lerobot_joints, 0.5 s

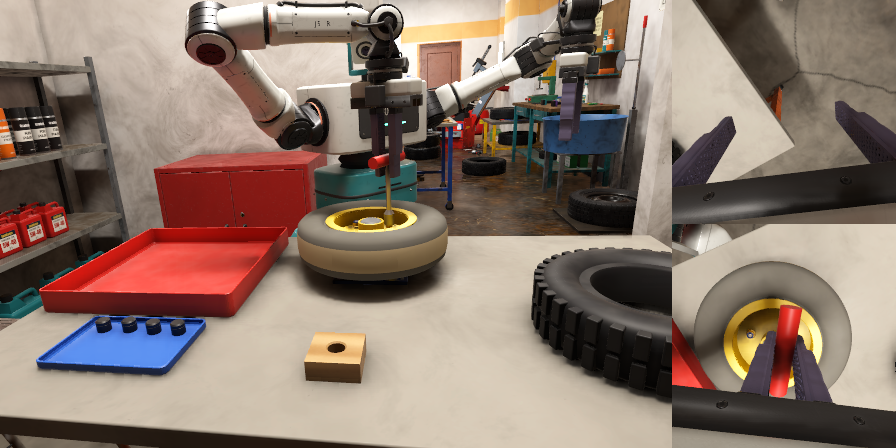R joints 145 47 -120 117 127 -87 135, 352 -205 1045, 0 0 -100, 97 26 0, 21. L joints 121 44 -97 88 -68 105 -114, 470 249 1078, 0 0 -100, -34 94 0, 128. Torso joints 303. Base. Camera 973 -776 1197, -78 55 -29, 59 80 -6
{"right_j1.pos": 144.9, "right_j2.pos": 47.2, "right_j3.pos": -119.5, "right_j4.pos": 117.4, "right_j5.pos": 127.2, "right_j6.pos": -87.3, "right_j7.pos": 134.6, "right_grip.pos": 16, "left_j1.pos": 121.4, "left_j2.pos": 43.7, "left_j3.pos": -97.3, "left_j4.pos": 87.5, "left_j5.pos": -67.8, "left_j6.pos": 105.3, "left_j7.pos": -114.5, "left_grip.pos": 100, "t1.pos": 303.3, "forward.pos": 0.0, "left.pos": 0.0, "turn_left.pos": 0.0}

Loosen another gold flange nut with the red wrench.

{"right_j1.pos": 144.1, "right_j2.pos": 47.6, "right_j3.pos": -119.4, "right_j4.pos": 118.3, "right_j5.pos": 126.4, "right_j6.pos": -86.7, "right_j7.pos": 135.7, "right_grip.pos": 0, "left_j1.pos": 121.4, "left_j2.pos": 43.7, "left_j3.pos": -97.3, "left_j4.pos": 87.7, "left_j5.pos": -67.9, "left_j6.pos": 105.2, "left_j7.pos": -114.4, "left_grip.pos": 100, "t1.pos": 304.3, "forward.pos": 0.1, "left.pos": -0.1, "turn_left.pos": 0.0}
